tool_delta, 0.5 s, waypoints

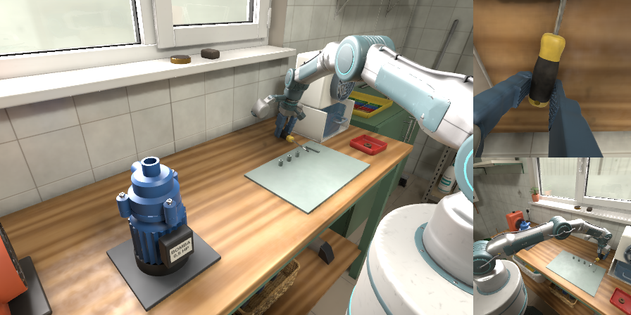R 193 512 1095, -17 97 16, -89 -8 -45, 31. Base. Camera 539, 2 50 86, 100 -3 0

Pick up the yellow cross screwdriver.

R498501491500500500490 B500500500
